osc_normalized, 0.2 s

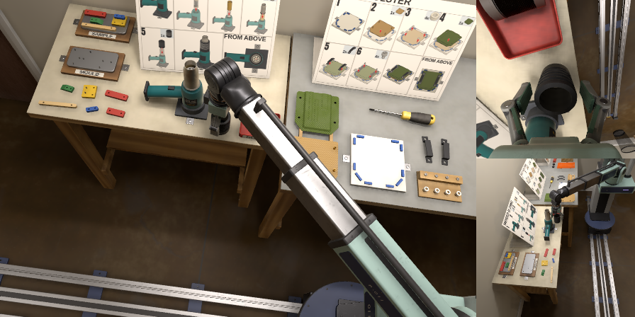R 610 -550 840, -1 0 -100, 23 97 0, 80. Base. Camera 566 11 1860, -2 -40 -92, -99 -12 7

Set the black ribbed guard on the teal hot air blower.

[0.000, 0.000, 0.000, 0.000, 0.000, 0.000, 0.16, 0.000, 0.000, 0.000]
